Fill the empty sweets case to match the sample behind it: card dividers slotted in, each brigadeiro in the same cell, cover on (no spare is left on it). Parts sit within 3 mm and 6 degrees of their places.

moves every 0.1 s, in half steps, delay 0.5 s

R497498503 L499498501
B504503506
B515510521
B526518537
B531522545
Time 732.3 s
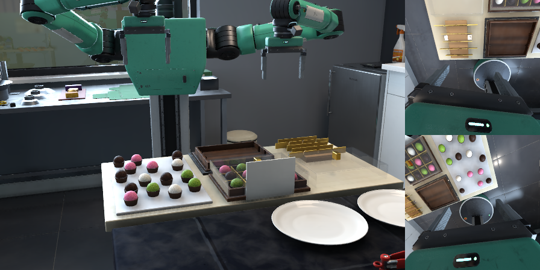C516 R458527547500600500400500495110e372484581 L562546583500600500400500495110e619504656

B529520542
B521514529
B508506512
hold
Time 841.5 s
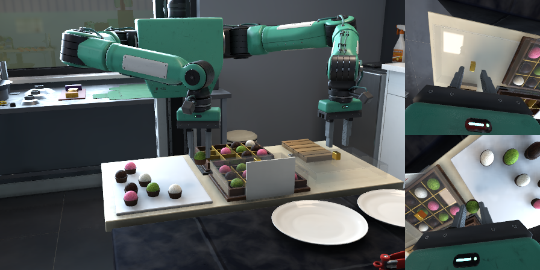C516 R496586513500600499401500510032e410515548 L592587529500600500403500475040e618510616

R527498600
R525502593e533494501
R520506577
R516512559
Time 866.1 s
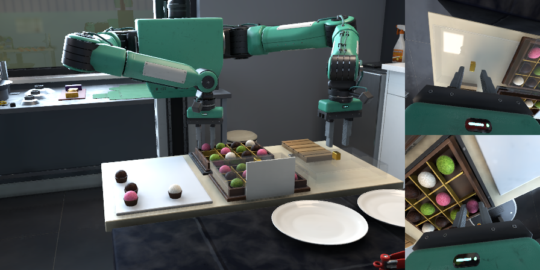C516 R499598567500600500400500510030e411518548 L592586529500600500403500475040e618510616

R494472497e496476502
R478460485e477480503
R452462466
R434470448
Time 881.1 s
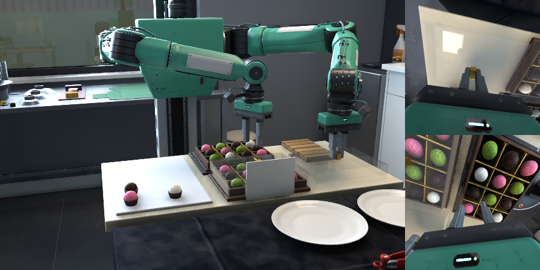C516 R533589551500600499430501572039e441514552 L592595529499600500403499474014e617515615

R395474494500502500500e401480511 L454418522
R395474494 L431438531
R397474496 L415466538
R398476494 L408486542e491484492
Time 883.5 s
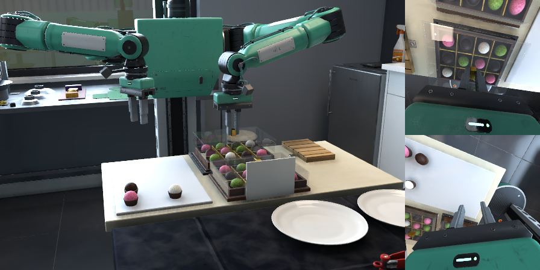C516 R450569543500600499431501572039e360503565 L520585560500600500403500475014e600504598

R503500503
hold
R500498503
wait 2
L500500500e493496496
L499504501
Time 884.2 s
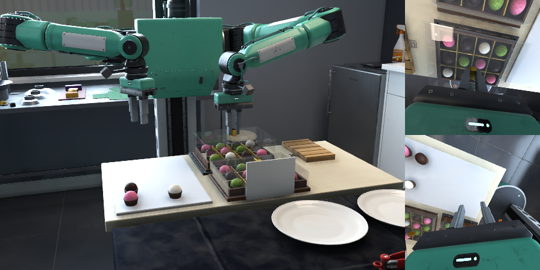C516 R451570543500600499431501572039e360503565 L520585560500600500403500475014e601504599

L500506503
L500506503
L501506501
L501506501
L500506503
L500508503
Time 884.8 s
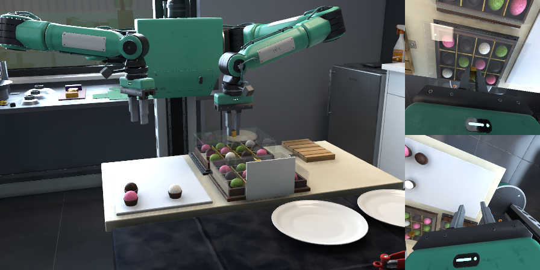C516 R450570543500600499431501572039e360503565 L520586560500600500403500475014e600503598

L500510503
L501498501
hold
hold
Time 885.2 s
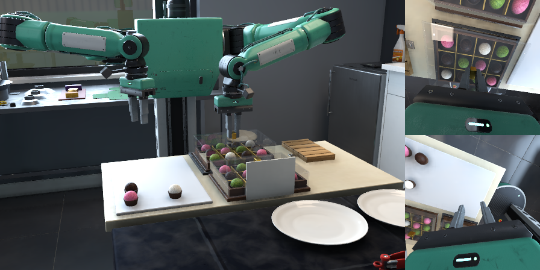C516 R450570543500600499431501572039e360503565 L520588560500600500403500475014e600504598

hold
hold
hold
L500504503
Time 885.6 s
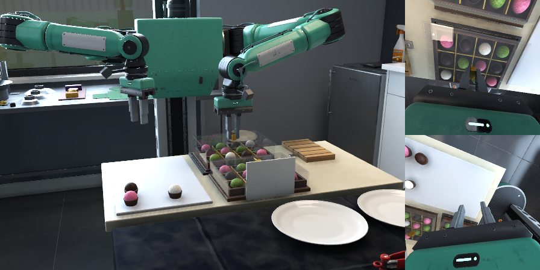C516 R450570543500600499431501572039e360503565 L520589560500600500403500475014e600505598

L500512503
L500520503
L500528503
L501530501
L500528503
L502520504
hold
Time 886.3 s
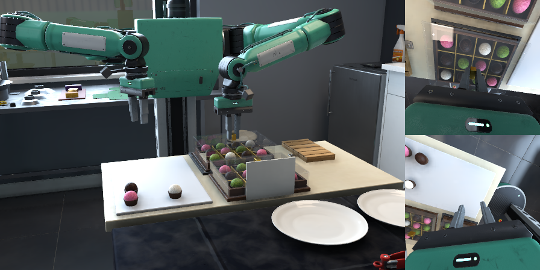C516 R450569543500600499431501572039e360503565 L520589560500600500403500475014e600505598

hold
L502506504
L502500504500500500527
L502498504
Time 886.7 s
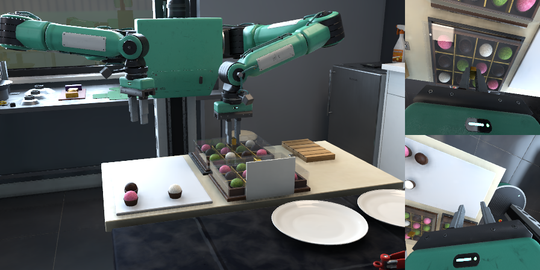C516 R450570543500600499431501572039e360503565 L520592560500600500403500476014e600507597

L500498503
hold
L500494503
L500478503
L503458503
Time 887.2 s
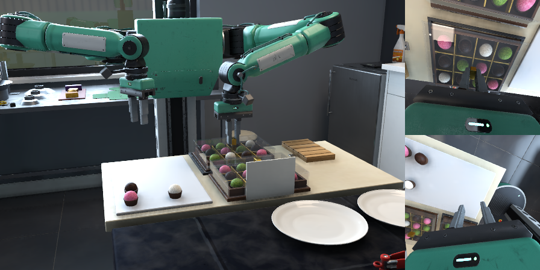C516 R450570543500600499431501572039e360503565 L520592560500600500403500476014e600507597

L512436508e509464517
L524422515
L547428526
L569442535
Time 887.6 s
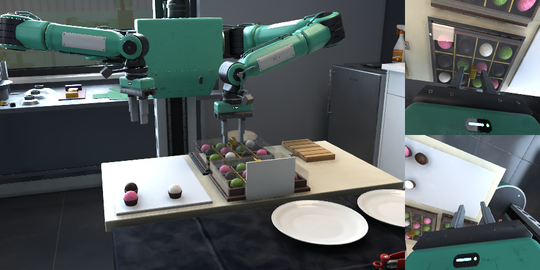C516 R450570543500600499431501572039e360503565 L520592560500600500403500476041e600507597

L582450539
L583458540e559490581
L580462540
L570464536
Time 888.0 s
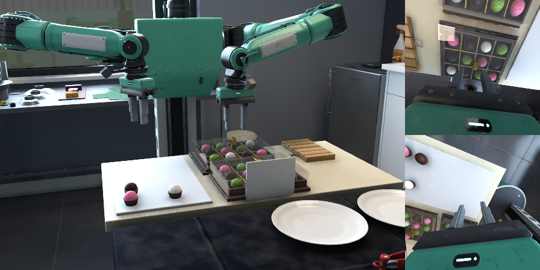C516 R450570543500600499431501572039e360503565 L523579562500600500403500476041e603500602

L553474528
L536484517
L517490508
L503496503
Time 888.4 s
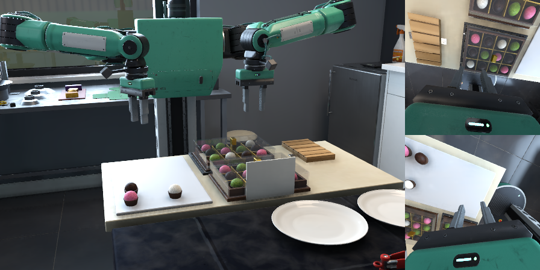C516 R451570543500600499431501572039e360503565 L540568570499600500403499476041e617497620

hold
hold
hold
hold
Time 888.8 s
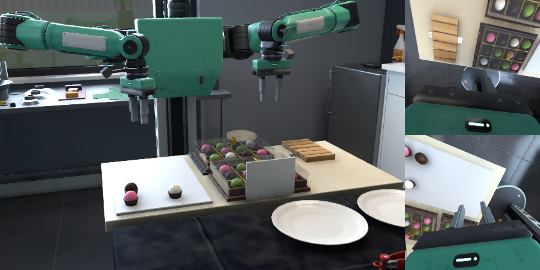C516 R451569543500600499431501572039e360503565 L552562576499600500403499476041e625498633

hold
L497498503
hold
hold
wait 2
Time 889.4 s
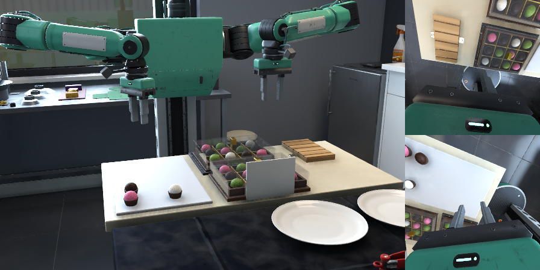C516 R451570543500600499431501572039e360503565 L552562576500600500403500476041e625498634

hold
hold
hold
hold
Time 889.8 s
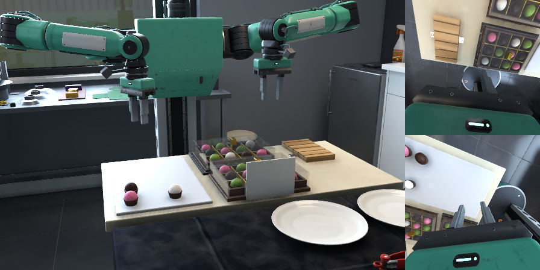C516 R451570543500600499431501572039e360503565 L552562576500600500403500476041e625498634

hold
hold
hold
hold
